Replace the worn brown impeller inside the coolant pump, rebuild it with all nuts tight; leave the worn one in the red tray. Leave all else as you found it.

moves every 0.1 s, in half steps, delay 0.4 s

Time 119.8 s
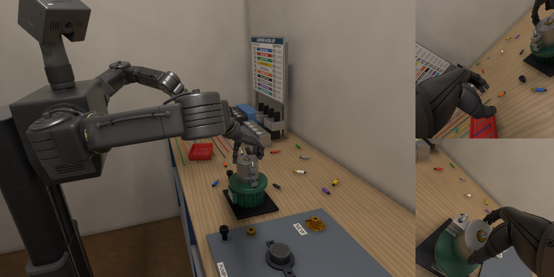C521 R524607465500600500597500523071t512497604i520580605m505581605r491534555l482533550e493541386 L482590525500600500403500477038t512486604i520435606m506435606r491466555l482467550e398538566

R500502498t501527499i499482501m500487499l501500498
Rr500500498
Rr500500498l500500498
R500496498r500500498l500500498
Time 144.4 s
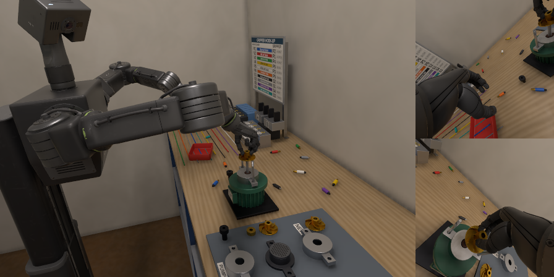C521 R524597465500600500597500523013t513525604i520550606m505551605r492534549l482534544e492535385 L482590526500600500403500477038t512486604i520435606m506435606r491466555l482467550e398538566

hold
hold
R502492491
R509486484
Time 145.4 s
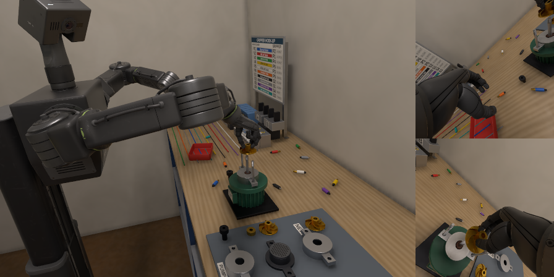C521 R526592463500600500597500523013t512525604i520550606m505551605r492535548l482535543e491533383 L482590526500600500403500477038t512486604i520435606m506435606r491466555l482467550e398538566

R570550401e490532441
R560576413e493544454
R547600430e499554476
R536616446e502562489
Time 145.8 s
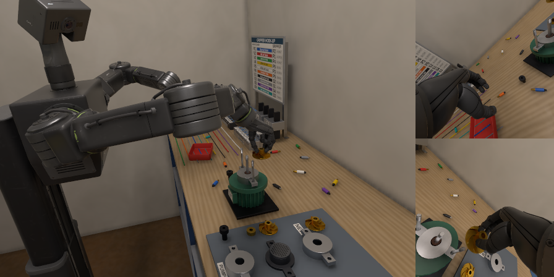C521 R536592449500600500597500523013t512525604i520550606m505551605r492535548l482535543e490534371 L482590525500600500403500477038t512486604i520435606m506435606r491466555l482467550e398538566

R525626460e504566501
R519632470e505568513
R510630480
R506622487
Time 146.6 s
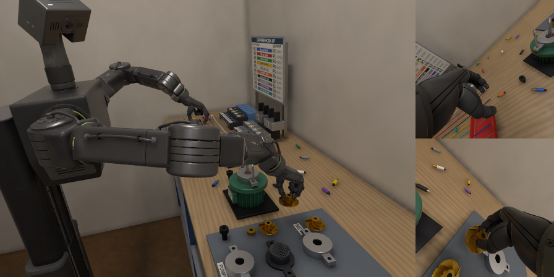C521 R551624428499600500597501523013t512525604i520550606m505551605r492535548l482535543e489550364 L482590525500600500403500477038t512486604i520435606m506435606r491466555l482467550e398538566

R496516501
hold
hold
R498500498
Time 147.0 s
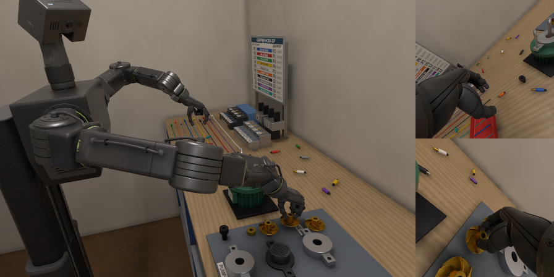C521 R551639427500600500597501523013t512525604i520550606m505551605r492535548l482535543e489559367 L482590525500600500403500477038t512486604i520435606m506435606r491466555l482467550e398538566

hold
hold
R498498498t501507498i499495498m500497499
R498494498t500499500i500499500m500499500
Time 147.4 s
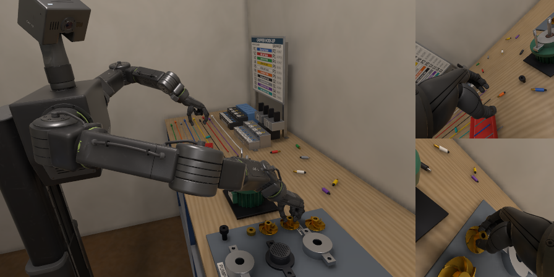C521 R551641427500600500597500523013t512525604i520550606m505551605r492535548l482535543e489561368 L482590525500600500403500477038t512486604i520435606m506435606r491466555l482467550e398538566

R498486498i500501500m500501500
R498472498t500499500i500502500m500502500
R498448500t500499500i500503500m500503500e502466491
R496422501t500498500i500503500m500503500e504454487
R493396505t500492500i500511500m500508500r500499502l500500502e500440480
R488376511t500487500i500515499m500513500r500499505l500499503e500432482
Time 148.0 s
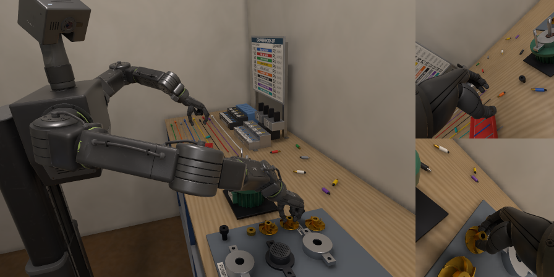C521 R551640427500600500597500523017t512523604i520551606m505552605r492535548l482535543e489560367 L482590525500600500403500477038t512486604i520435606m506435606r491466555l482467550e398538566

R482366520t501483500i500518499m500517500l501499505e497430484
R475364529t501482500i500517500m501518500l501499504e496428493
R464370544t500482500i500517500m501518500r500500502l500500502e500432508
R453380560t500485499i500513500m500517500r500500502l500500501
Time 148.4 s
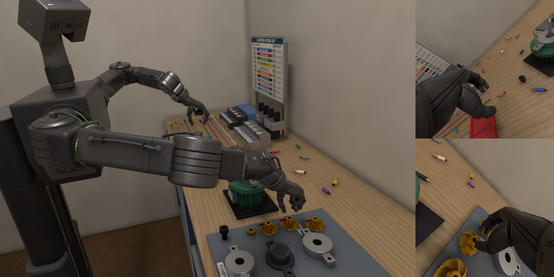C521 R551630427500600500597500523024t512520604i520556606m505557605r492535548l482535543e489554365 L482590525500600500403500477038t512486604i520435606m506435606r491466555l482467550e398538566

R440402577i500510498l500500501
R429424594i500505499r500500502
R421454605l500500501e512472573
R416476610e512482583
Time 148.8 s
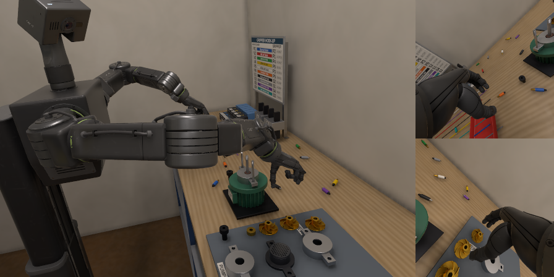C521 R548609432501600500597499522068t513498605i520579606m505579606r492534553l482533548e489543363 L482590525500600500403500477038t512486604i520435606m506435606r491466555l482467550e398538566

R419498604e511492586
R426512592e508502582
R448536565l501499501e506518564
R467558539e505528548
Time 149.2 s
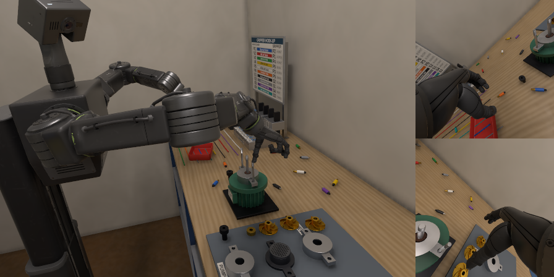C521 R536595449500600500597500523081t512490603i520589604m505590606r492534555l482533549e491535373 L482590525500600500403500477038t512486604i520435606m506435606r491466555l482467550e398538566

R485582515
R493596504
R498598498
R498590498t500506501i500497501m500497500
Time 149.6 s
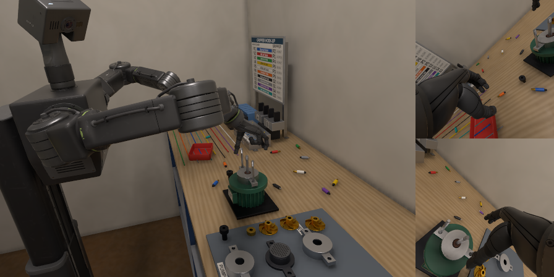C521 R526596462500600500597500523081t512490603i520589604m505590606r492534555l482533550e492535383 L482590526500600500403500477038t512486604i520435606m506435606r491466555l482467550e398538566

R498568498t500512501i500492501m500492500
R497546496t500513501i500487501m500489500
R497524496t500505500i500489500m500489500
Rt500506501i500500501m500501500l500500499
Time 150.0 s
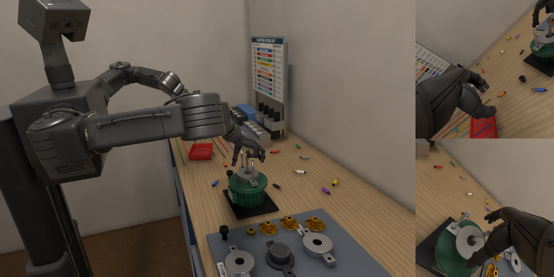C521 R525611465500600500597500523081t512490603i520589604m505590606r492534555l483532550e493543387 L482590526500600500403500477038t512486604i520435606m506435606r491466555l482467550e398538566

Rt500510501i499498501m501500500r500500498l500500498
Rt500515501i499494501m500496500
Rt500515501i499491501m500493500r500500497l500500498
Rt501515501l500500498
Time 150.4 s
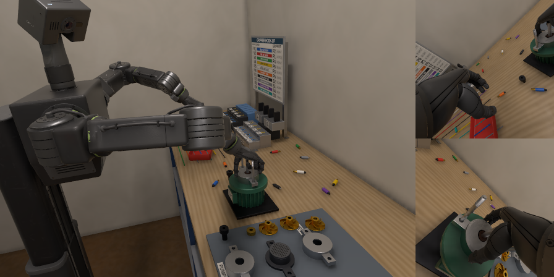C521 R524620465500600500597500523071t513498604i520581605m505581605r492534555l483532550e493549388 L482590526500600500403500477038t512486604i520435606m506435606r491466555l482467550e398538566

Rt501517500i500491501m500493500r500500498
Rt501518500i500490501m500493500r500500498l500501498
R499494496t501520500m500492500
R499486496e502486500
R499468496t501522500i499489501m500491500r500501499l500501499
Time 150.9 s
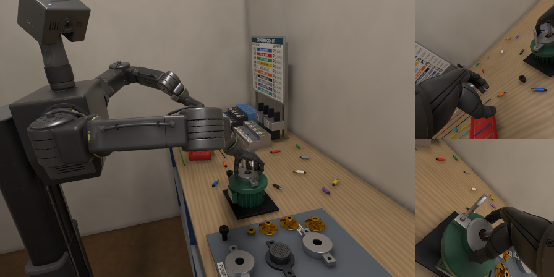C521 R524621465500600500597500523070t512499604i520581606m505581605r492534552l482533547e493549388 L482590526500600500403500477038t512486604i520435606m506435606r491466555l482467550e398538566

R500448498
R498422498t501525499i499488501m500489500r500501498l500501499
R498400498
R499392496t501527499i499486501l500500499e495442487
R500394498t501528498m500487499r499501499l500500499e494442489
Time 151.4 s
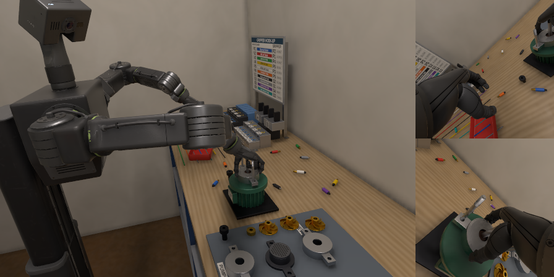C521 R524617465500600500597500523069t513499604i520581606m505581605r492535550l482534545e493546388 L482590526500600500403500477038t512486604i520435606m506435606r491466555l482467550e398538566

R500416498t501529498i499485501e495456493
R498438498t502531498i499485501r500501499l500500499e495468497
R498462498e497484496
Re498490500
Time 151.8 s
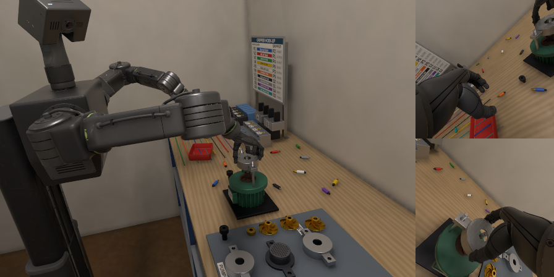C521 R524604465500600500597500523069t513500604i520581606m505581606r492535549l482535544e492541386 L482590526500600500403500477038t512486604i520435606m506435606r491466555l482467550e398538566

R497490496
hold
hold
hold
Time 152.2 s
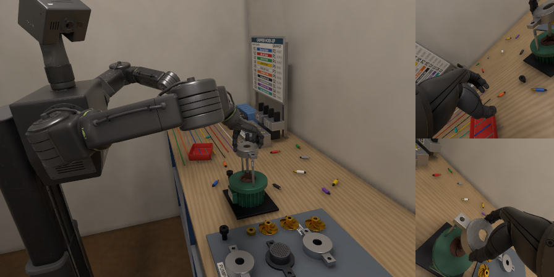C521 R524595465500600500597500523069t513500605i520581606m505581606r492536548l481535543e492534385 L482590526500600500403500477038t512486604i520435606m506435606r491466555l482467550e398538566

R498490490 L504498489t500499500i500502500m500501500
R500486480 L510500480t501494499i499504499m500503499r500500499l500500499
R501482455 L525500460t500498500i500503500m500503500r501500500l500501500
R502484428 L537502440t500497500i500502500m500502500r501500500
R505490399e488494409 L553504418t500493499i500504499m500504499r500500499l500500499
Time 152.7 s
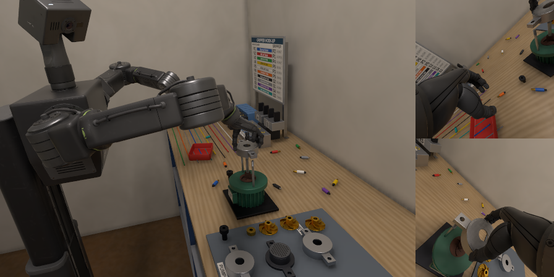C521 R524594465500600500597500523069t513500605i520581606m505581606r492536548l481535543e491534385 L482590526500600500403500477038t512486604i520436606m506435606r491466555l482467550e398538566

R507494378e480498390 L566504401t500500501i500499500m499500500r499500500l500500501
R506496364e470498380 L572506390i500498500m500499500l500500501
R505496360e462504377 L576506387t500504501r500500501l500500501
R505500358e451506375 L577504385
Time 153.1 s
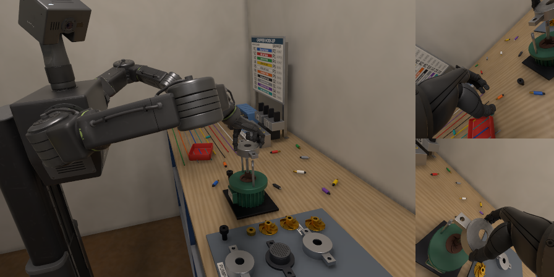C521 R525593459500600500597500523069t513500605i520581606m505581606r492536548l481535543e491533379 L485590521500600500403500477032t513483604i520439605m506438605r492466555l482468550e405535564

R505502358e443512379 L577504385
R505506358e436518384 L575506385
R503510361e429522390 L578506387
R503516361e425530399 L578506387
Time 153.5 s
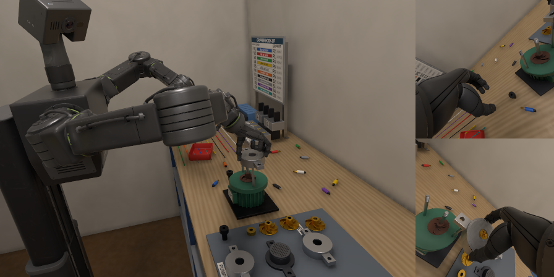C521 R526592436500600500597500523069t513500605i520581606m505581606r492536548l481535543e484533355 L498592502499600500403499477032t512483605i520438605m505438605r492466555l482467550e431528553

R504524365e423530409 L576506389
R504532367e423530421 L568514399
R505540371 L557526415
R504552375t501530498i500484501m499486499r500500499 L540544443
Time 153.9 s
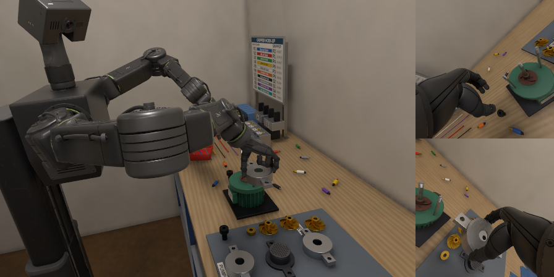C521 R527594416500600500597500523069t513500605i520581606m505581606r492536548l481535543e476535340 L509593486499600500403499477032t513483605i520438605m506438605r492466556l482467550e445527541

R503562381 L521562471
R501576392 L508582490e522548475
R501588402 L500594500e518552480
R501600412 L496592503e513548485
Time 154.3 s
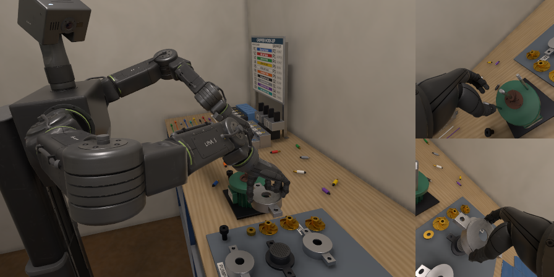C521 R528599393500600500597500523069t513500605i520581606m505581606r492536548l481535543e463540326 L521595468499600500403499477032t513483605i520438605m506438605r492466556l482467550e458529525

R501608422 L496582503t500495499i500502500m500502500
R500612437 L496560503t500493499i500505500m500505500
R499610453 L496540503t500494500
R497596472 Li500505500m500505500
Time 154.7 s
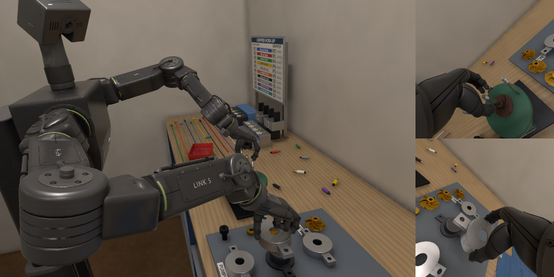C521 R528611375500600500597500523069t513500605i521581606m505581606r492536547l481535543e453546319 L524607464500600500403500477032t513483605i520438605m506438605r492466556l482467550e462536519

R496576489 Lt500497500i500505500m500505500
R496552499 L496502503t500496500i500505500m500505500
R496532503 Lt500496500i500505500m499500500
Lt500501500i500505500m500499500
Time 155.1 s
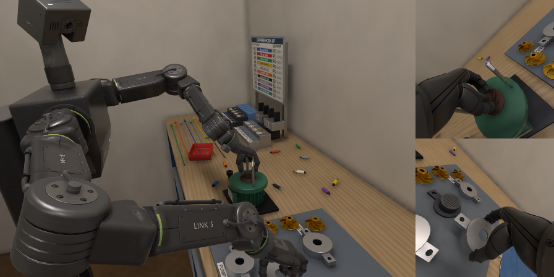C521 R529632362500600500597500523069t512500605i521581606m505581606r492536547l481535543e453551320 L524619464500600500403500477022t513477604i520443605m505443605r492466556l482467550e464543518

Lt500498499i500501500m500502499
Lt500492498i499502499m500505499r500500499l500500499
L498498500t501487496i499504498m500507498r500500497l501500498
L498492502t501488497
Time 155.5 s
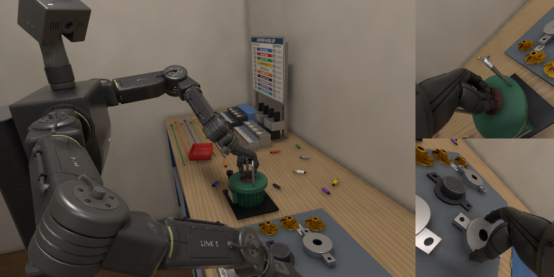C521 R529641361500600500597500523069t512500605i521581606m505581606r492536547l481535543e456553321 L524620464500600500403500477016t513475605i520448605m505445606r492466556l482467550e464544518

L498484502l501500498
L498468502t501490497r500500498l501500498
Rt503530498i499484501l500501500 L498450500r500500498
L498426500r500500498l500500498
